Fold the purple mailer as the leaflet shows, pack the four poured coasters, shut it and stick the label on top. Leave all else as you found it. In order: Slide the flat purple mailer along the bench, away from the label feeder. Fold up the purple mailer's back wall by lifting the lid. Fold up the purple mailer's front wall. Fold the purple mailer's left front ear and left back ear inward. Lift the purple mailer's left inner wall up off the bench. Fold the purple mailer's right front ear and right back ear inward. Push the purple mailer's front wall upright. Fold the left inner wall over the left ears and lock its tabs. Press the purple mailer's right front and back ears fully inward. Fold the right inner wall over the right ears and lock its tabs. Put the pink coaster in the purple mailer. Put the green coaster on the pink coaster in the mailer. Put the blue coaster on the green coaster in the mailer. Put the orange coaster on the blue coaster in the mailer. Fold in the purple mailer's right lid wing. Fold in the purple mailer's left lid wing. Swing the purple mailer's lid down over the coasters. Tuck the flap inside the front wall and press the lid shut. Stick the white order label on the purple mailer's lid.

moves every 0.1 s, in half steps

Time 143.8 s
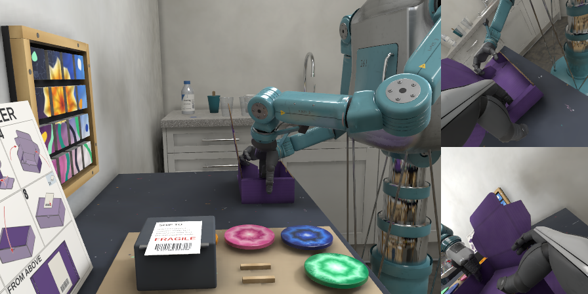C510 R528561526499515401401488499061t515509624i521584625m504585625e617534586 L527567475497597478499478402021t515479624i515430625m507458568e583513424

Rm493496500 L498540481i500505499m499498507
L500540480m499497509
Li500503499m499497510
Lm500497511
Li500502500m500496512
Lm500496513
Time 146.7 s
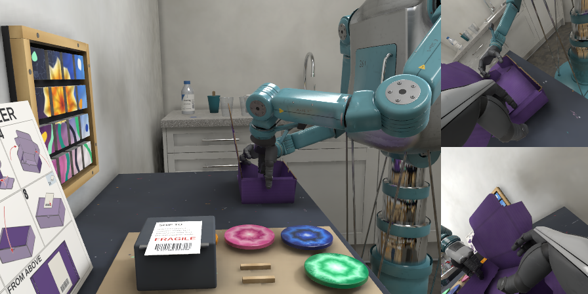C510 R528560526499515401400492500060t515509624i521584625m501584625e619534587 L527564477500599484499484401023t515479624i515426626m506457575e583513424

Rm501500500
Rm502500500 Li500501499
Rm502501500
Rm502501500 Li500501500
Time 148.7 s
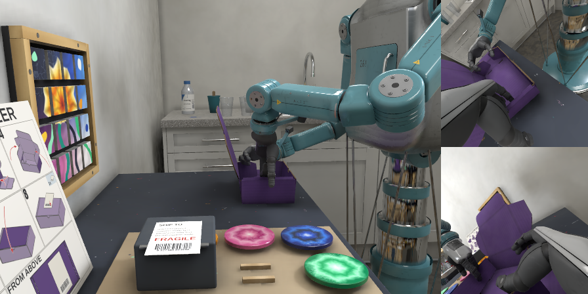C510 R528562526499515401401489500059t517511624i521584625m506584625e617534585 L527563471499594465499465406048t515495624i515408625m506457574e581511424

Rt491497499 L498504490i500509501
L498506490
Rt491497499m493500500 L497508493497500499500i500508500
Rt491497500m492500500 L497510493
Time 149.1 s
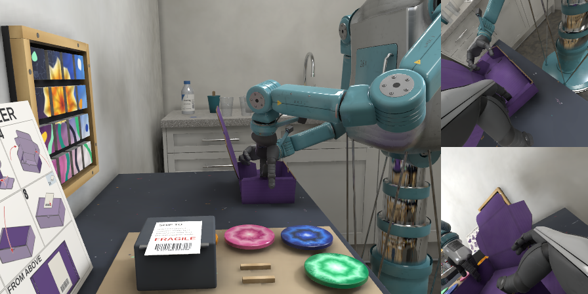C510 R528561526499515401401489500060t516510624i521584625m505584625e617534586 L527564471499593464499464407046t515495624i515411625m506457574e581511424

L497514493496500500500i501508500
L497518493m500499501
L497522493495498498500
R502528499 L498524490495498498500
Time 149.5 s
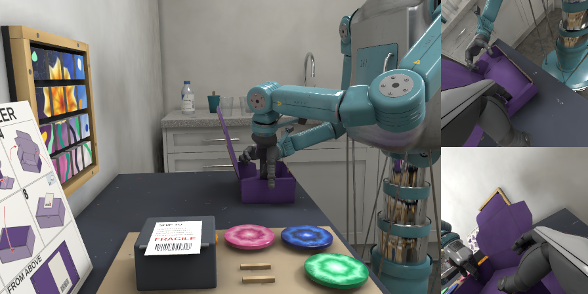C510 R528561526499516401401488500061t515509625i521584625m504585625e617534586 L527565471498593463499463407045t515495624i515413625m506457572e581511425

Rm493499500 Lm500499503
Li500504500m500499504
Rt493498498
Rt493499498m492499500 Lm500499505
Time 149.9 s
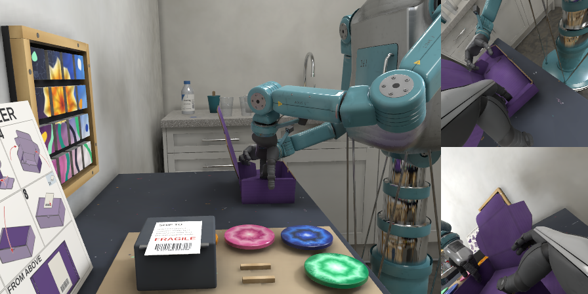C510 R528561526498516401401488500060t515509625i521584625m504584625e617534586 L527565471498593463499463407045t515495624i515413625m506457572e581511425

L497522488494498496500i500503501
L497530488m500498506
Rm493500500 L499540487i500502500
Rm493501500 L498552486i500502500
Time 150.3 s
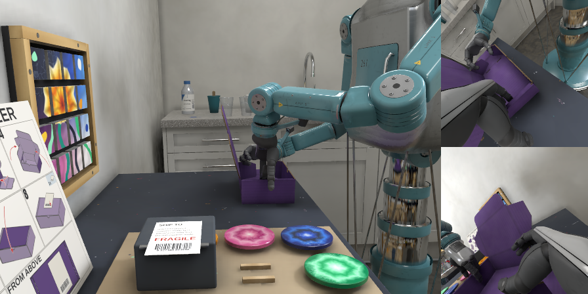C510 R528561526498516401401488500060t513509624i521584625m504584625e617534586 L527566472497593464500464407044t515495624i515415626m506458570e581511425

Rt495498500 L499558483i499501500m500498507
Rt496498500 L500556480i499498500m500496510
Rt498499500 L500554476i500497499
Rt501500500 Lm499494513
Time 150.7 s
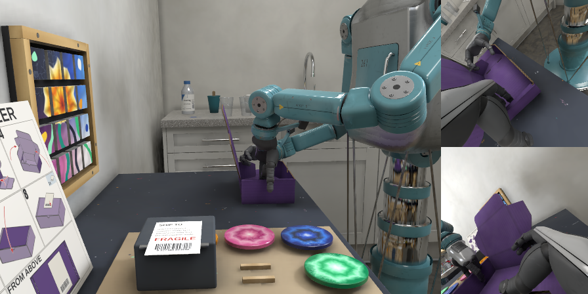C510 R529562526498516401401487500063t510507624i521584625m504585626e617534585 L527567473495594465500465406044t515495624i515413625m507459567e581512425

Rm494499499 Li500498500
Rt502501500 Lm499494514
Rt503501500 Lm499494515
Lm499493516
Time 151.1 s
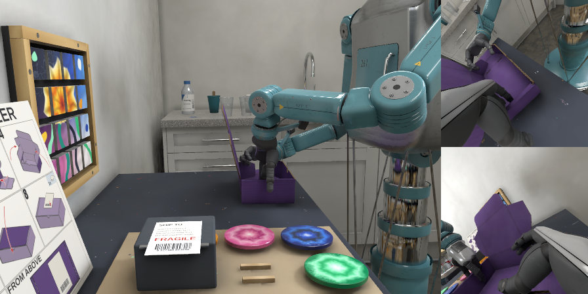C510 R529562526498515401401486500062t513508624i521584625m504585625e617534585 L527567473495593465500465406045t515495624i515412626m507458567e581512425

Rt503501500 Lm499493517
Rm493499500
Rt502501501m493499501 Lm499493517
Lm498493518
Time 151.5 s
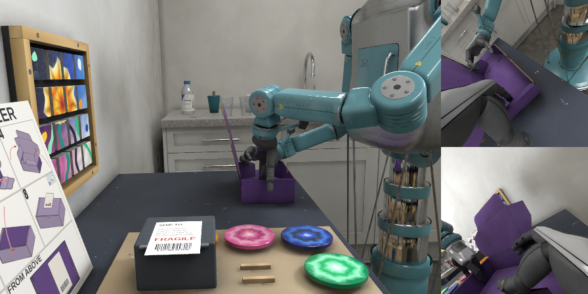C510 R529562526498515401401486500061t515509624i521584625m504585625e617534584 L527567473495594465500465406046t515495624i515412626m507457569e581512425

Lm498494517
Rt499500500 Lm498493518
Lm499493519
Lm499492519
Rt499493499i500506500m493505499 L504542480490498489500t500494500i500505500m500498509
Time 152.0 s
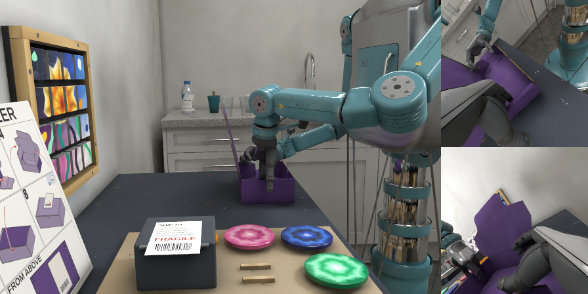C510 R529562526498515401401486500060t515510625i521584625m504585626e617534584 L526566473495594465500465406045t515495624i515412626m505458571e581512425

Rt500487499i500510500m492511499 L506522489t500488500i500510500m501498505
R497516499t500486499m492512499 L510500498494500492500t500488500i500511500m501499503
R499498498t499490499m491510499 L514476507498500496500t501496500i501504500m500499502
R500480504499500489500t499494499m492505499 L516454521504500503500t501485498i502516498m500500498
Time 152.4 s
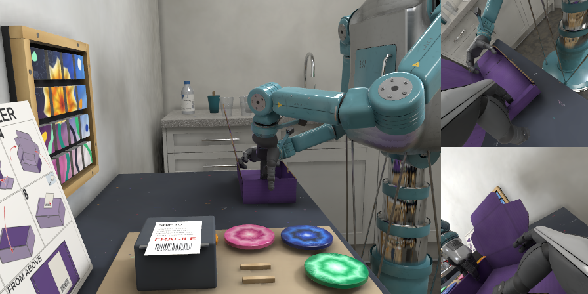C510 R528562526498516401400490500084t516496624i521594625m498597625e618534586 L528564473498593464499464407030t515484624i515421626m506457574e581512424

R501462515504500494500t499499500m499502500 L519442535507500510500t503468492i504532491
R502470532513500494500t500504501m504498501 L518454551514502516500t504458485i505541484m500500497
R500484547522500496500t500505501m506496501e502472579 L512474567519502517500t499510502i498489502m500500502
R501498555529502495500m506496500 L505498573525504519500
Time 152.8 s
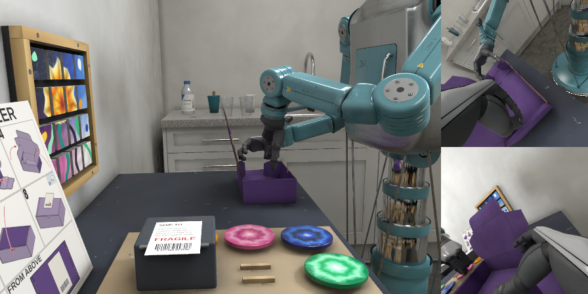C510 R528557532499525403400494500083t515497624i521594625m499597625e620530598 L531554483488595473502473404000t517459619i518447620m506457572e583513424

R500502557529502495500t500502500m505498500 L504524569527504520500
R501508548529502495500 L500550551528504518500i499492501
R499518536529502495500 L496572529526506512500
R499530522529502495500 L493578512522506509500
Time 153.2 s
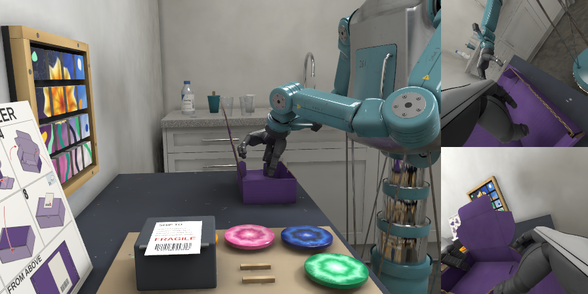C510 R528559543498545411400497500080t515499624i521594625m504595625e618522613 L530563495476597492500492400025t515481624i515425625m506457574e590519426

R498538510529502495500 L494570507516504506500
R498542501529502495500 L495558504509502505500
R498544496527502496500 L496546502
R500536496521502497500 L498530501
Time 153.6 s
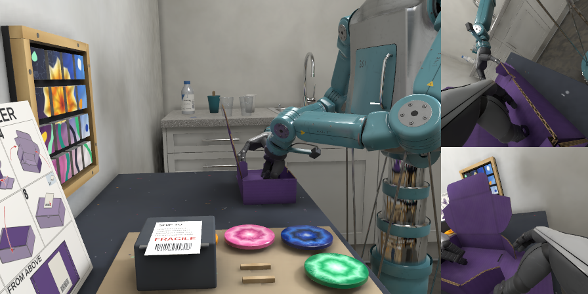C510 R528568544499562422400500501080t515499624i521594625m504595625e615522614 L529574497472596501499500400026t515482624i515426625m506457574e594522428

R497520499512502497500 L498528496
hold
Li500497501
Lt500497500
hold
Li500496501
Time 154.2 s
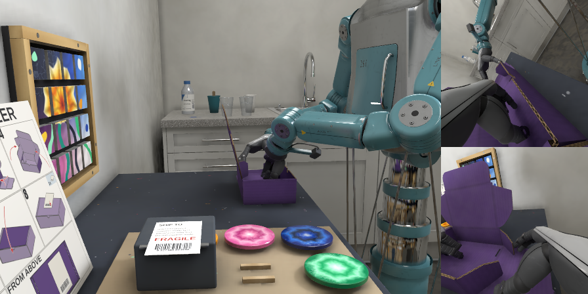C510 R528570544499566425400501502080t515499624i521594625m504595625e616523611 L529574497471596500499500400026t515483624i515427625m506457574e594522428

Lt501496500
Li500495501
Lt501495501
hold
Li500495501
R496502497 L498528496i500495501
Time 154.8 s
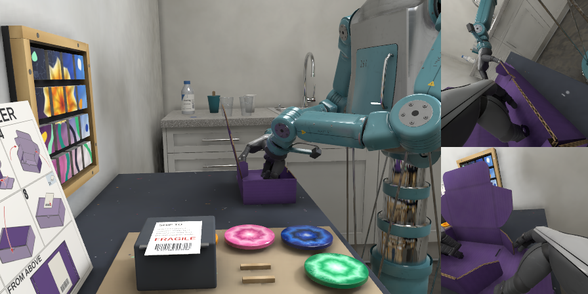C510 R528570544499566425400501502080t515499624i521594625m504595625e616524611 L529574497471596500499500400026t515482625i515426625m506457574e593522428

R492504477500496500500
R488506455500494500500 Lt501496500i500494501
R489508448500494500500
R491508449
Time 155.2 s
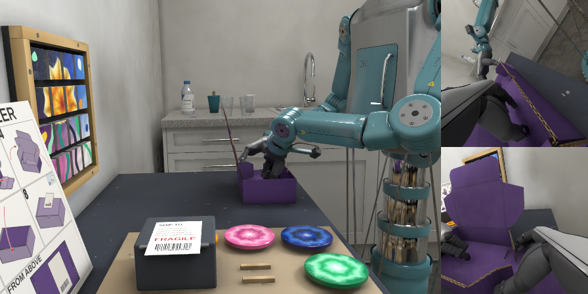C510 R527571536501566425400501499080t515499624i521594625m504595625e613526606 L529574497471596500499500400025t515482625i515426626m506457574e593522428

R498508453 Lt500495499
R498506454
R500506453 Li499493500
R498508453
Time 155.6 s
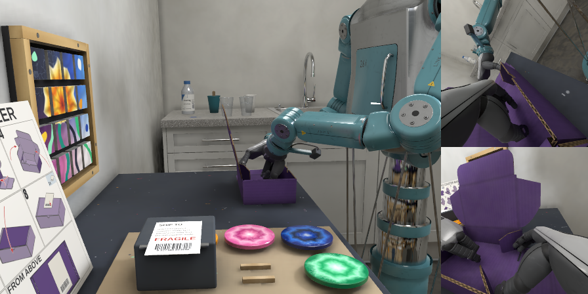C510 R527572526501566425400501499079t514500624i521594625m504594625e613530598 L529574497471596501499501400024t514480624i515426625m506457574e594522428

R498508454t502500500
R499506461 L499526498498500496500
R499504474t502499500m500501500 Lt504498500i501496501
R499504494 Li501498501
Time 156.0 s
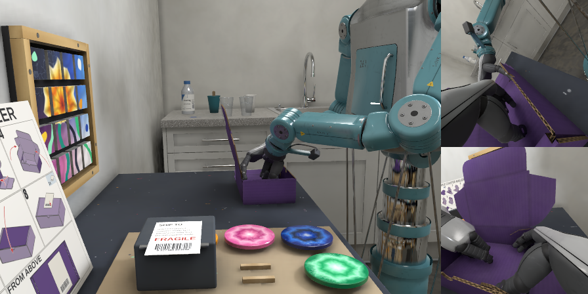C510 R527572520501566425400501499078t515501624i521594625m504593625e613533592 L528574497471596501499501400025t512479624i514421625m506457574e593522428

R499500525t501498500 Lt504495500i502506500m500500499
R498496552t501497500 Lt504490499i502513499m500500497
R497488568m499502500 Lt504487498i503515498
R497480568500498500500m500501500 Lt504488498m500500497
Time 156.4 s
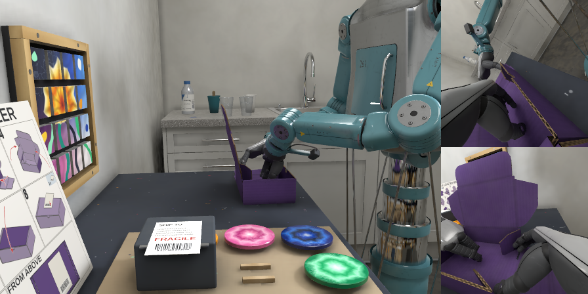C510 R527571530501566425400501499080t516499625i521594625m504595625e613530599 L528574498471596502498502400017t513473623i514425625m506457571e593522428

R496480557504488505500t500498500 Lt503494499i502511498m500500497
R495484542508478512500t499500500 Lt503502501i502508500m500500497
R495490527509472515500 L506524489t502505501i501505500m500500497
R495496518512470516500 Lt502506501i501504500m500500497
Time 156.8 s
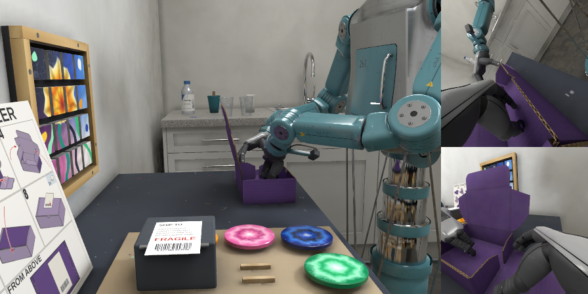C510 R527568539507571430402493483081t515499624i521594625m504595625e608522613 L528574498471596503498502400014t513471622i514426625m506456568e593522428

R497498512513468518500m500499500 Lt502507501i501502500m500499498
R498498510513466518500 Lt502508502m500499500
R496496511510466517500t500501500 Li501501501m500500502
R496496511510468517500 Lt502508502m500501503
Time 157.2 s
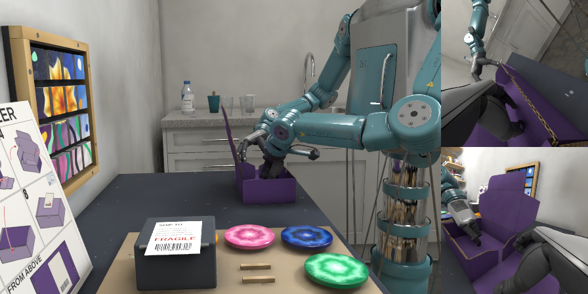C510 R526567542513578439411483459080t515499624i521594625m504594625e600517619 L528574498471596503499502400016t513472623i514426625m506456568e594523428

R498498510512468516500 Lm500501503
R500498509513468518500 Li501501500m500500503
R498498510513468518500 Lt502508502
R498496510512468516500 Li501501500m500500502
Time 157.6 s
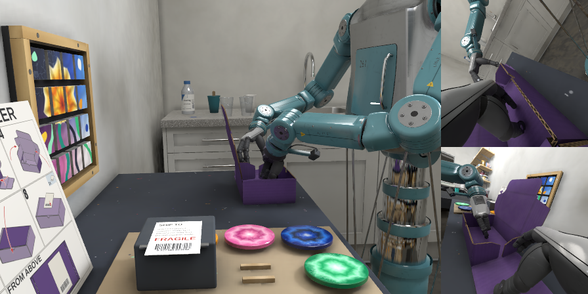C510 R527567544515585450425477438080t516500624i521594625m504594625e596515619 L528574498471596502499502400016t513472623i514425625m506457571e594523428

R498496510512466516500
R498498510512466516500
R498498510511468519500 Li501501500
R498498510511468519500
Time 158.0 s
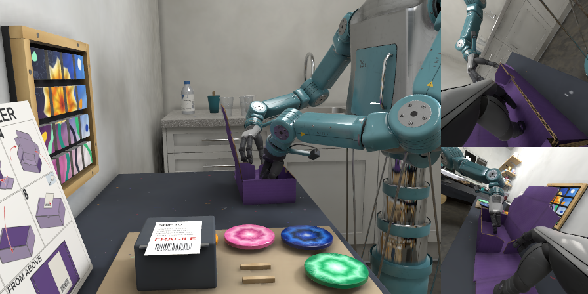C510 R527566547514591461446474420080t516500624i521594625m504594625e592514619 L528574498471596502499502400016t513472623i514425625m506457572e594522428

R498498510512468516500 Lm500500501
R498498510512468516500
R500498509512468516500
R500496509512468516500
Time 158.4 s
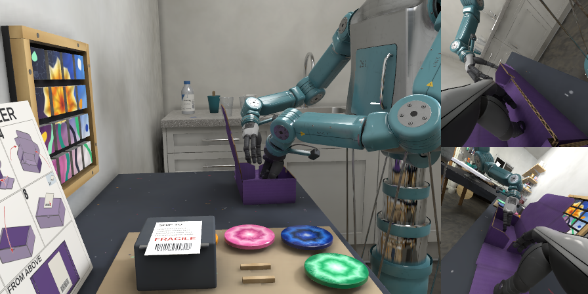C510 R527566549510595472470476408080t516500624i521594625m504594625e587512618 L528574498471596502499502400016t513472623i514425625m506457572e593522428

R498498510513468518500
R499498512513468518500
R499498512512468516500
R500498509511470515500
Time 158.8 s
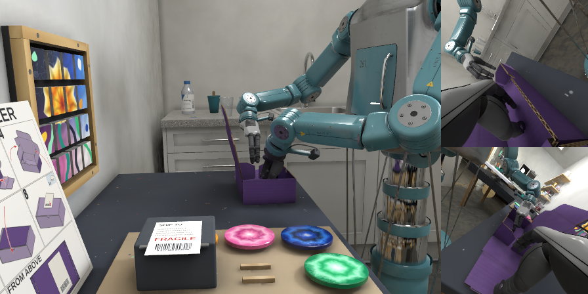C510 R526565552503598483495483402080t516500624i521594625m504594625e584510618 L528574498471596502499502400016t513472623i514425625m506457572e593522428

R500500504507482510500
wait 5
R499500498
hold
hold
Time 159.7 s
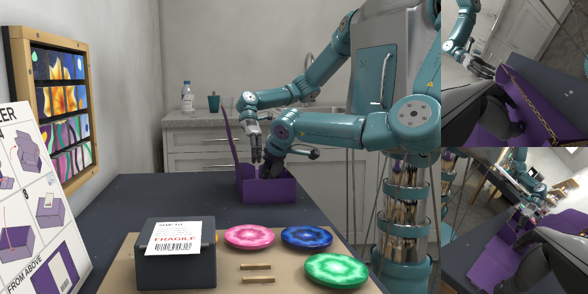C510 R527565553501599485501485401080t516500624i521594625m504594625e583510619 L528574498471596502499502400016t513472623i514425625m506457572e593522428

R499502498
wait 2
Rt499498500i499502500m500494499
Rt500495500i498506500m500473491
Rt500491499i496509499m501459473
Rt500491499i495508499m502460460
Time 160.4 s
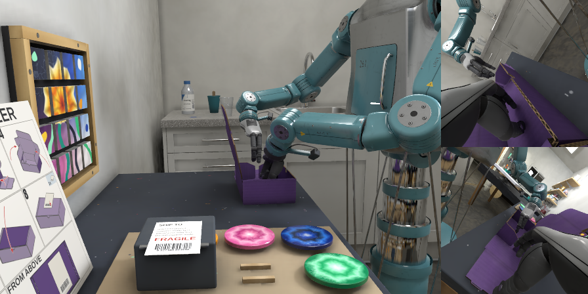C510 R527565553501599485501485401074t515494624i519601625m505567615e583510618 L528574498471596502499502400016t513472623i514425625m506457572e593522428

Rt500493499i498505499m500477462
Ri498502499m501491476
hold
Rm501499496
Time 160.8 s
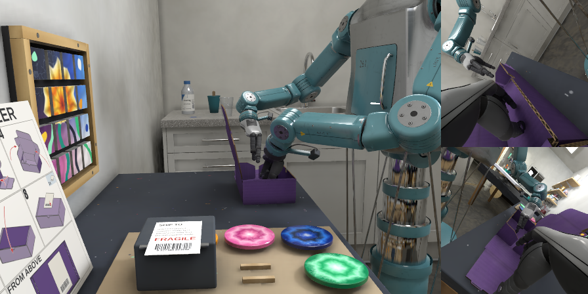C510 R527565553501599485501485401072t515488623i516605624m506544576e583510618 L528574498471596502499502400016t513472623i514425625m506457572e593522428

Rm500500498
Rt500505501i499497501
R497502504t500511502i499487502
R494504510500498500500t500515501i500482497
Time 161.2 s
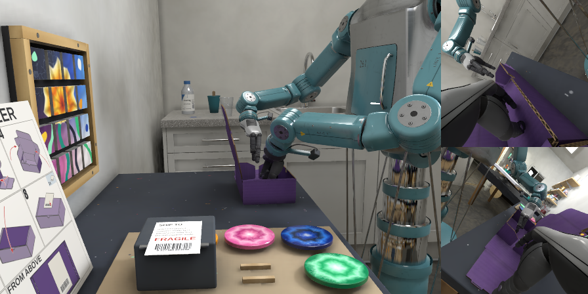C510 R527565553501599485501485401060t515495624i515597625m506544574e583510619 L528574498471596502499502400016t513472623i514425625m506457572e593522428

R492508517t500513497i500486495
R491510518500498500500t500510492i500489487
R491516518500498500500t500510485i501491485
R492520515500498500500t501510485i500496492
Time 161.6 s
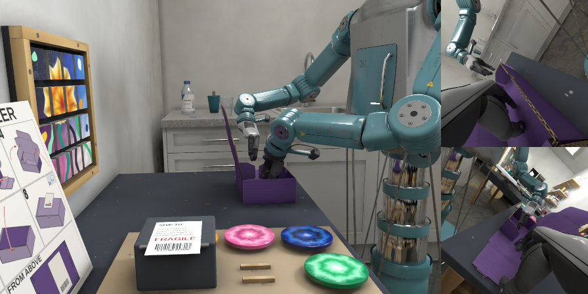C510 R525568557501599484502484401035t516511614i516579610m506544574e582510618 L528574498471596502499502400016t513472623i514425625m506457572e593522428

R494526510t500505491i500498495
R497526504t499503498i500498500
R498522501t499499500i500500499
R498518501t500503499i500498499
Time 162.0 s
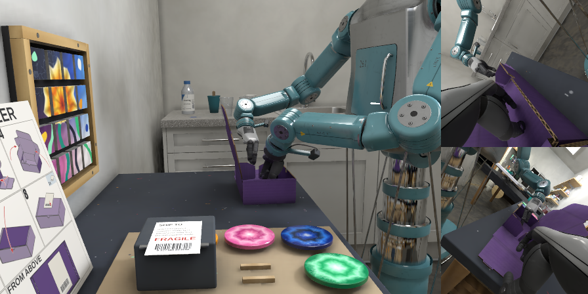C510 R525572558501599484503484401031t515515609i516578609m506544574e582511617 L528574498471596502499502400016t513472623i514425625m506457572e593522428

R497514499t501508498i501493498m500500497
Rt500500499i500500499m500500499
Rm500500501
Rt500496500
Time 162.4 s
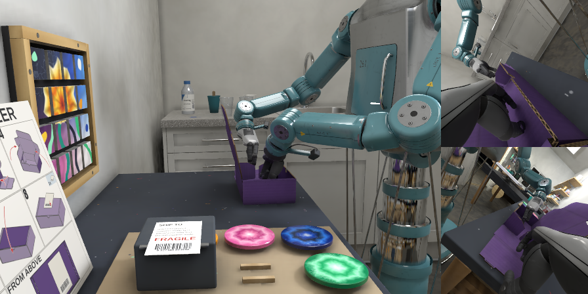C510 R525574558501599484503484401029t515517607i516577607m506544574e582512616 L528574498471596502499502400016t513472623i514425625m506457572e593522428

hold
R498508501
R498520501
R500526500
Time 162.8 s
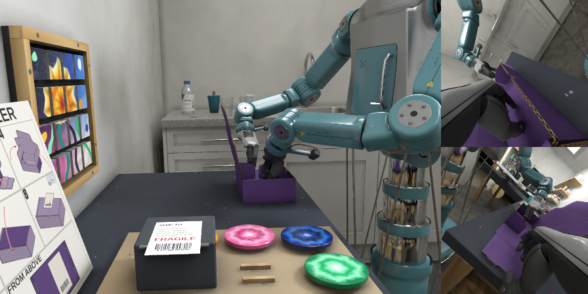C510 R525576558501599484503484401030t516516607i516578607m506544574e582512615 L528574498471596502499502400016t513472623i514425625m506457572e593522428

R500526500
R500520500
hold
R499508494
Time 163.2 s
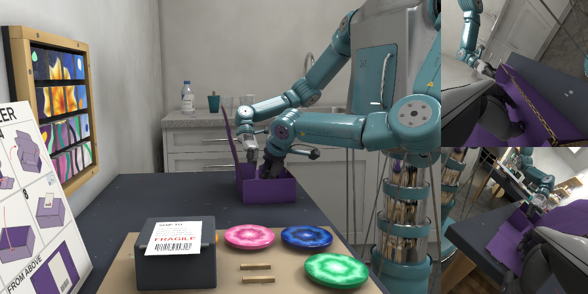C510 R525578558501599485503485401030t516516607i516578607m506544574e582513614 L528574498471596502499502400016t513472623i514425625m506457572e593522428

R499508487
R500508482499498498500
R502508481
R502508486
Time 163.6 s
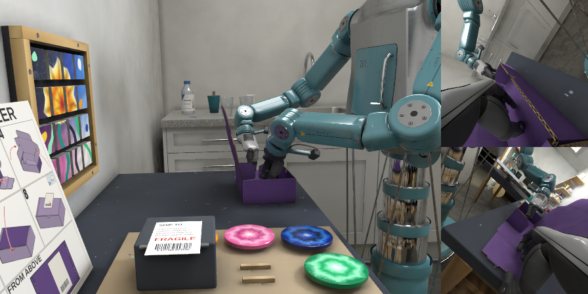C510 R524578556501599486503486401031t516515607i516578607m506544574e581514613 L528574498471596502499501400016t513472623i514425625m506457572e593522428

Rt500501499
R502496490
R501480488t500502499
R500464487
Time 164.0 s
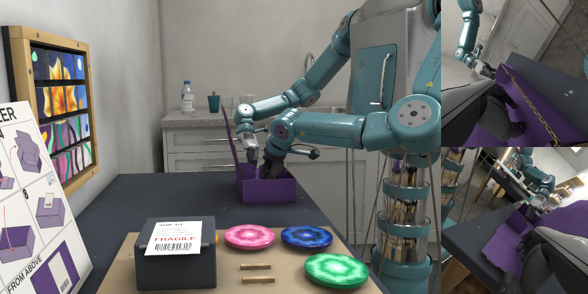C510 R525576555501599485503485401031t516515607i516578607m506544574e582513613 L528574498471596501499501400016t513473623i514426625m506457572e593522428

R501456484
R501452478t499503499
R500450476
R500450471
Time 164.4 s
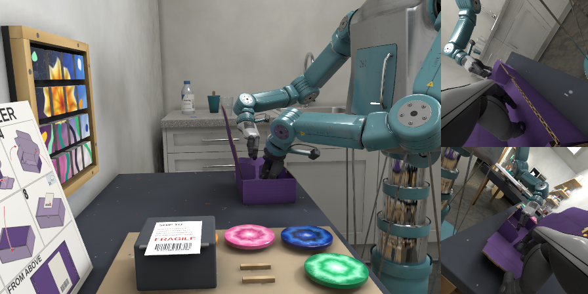C510 R525566552501599485503485401030t516516607i516578607m506544574e581511616 L528574498471596501499501400016t513473623i514426625m506457572e593522428

R501450464
R501450455
R499452447
R501454436
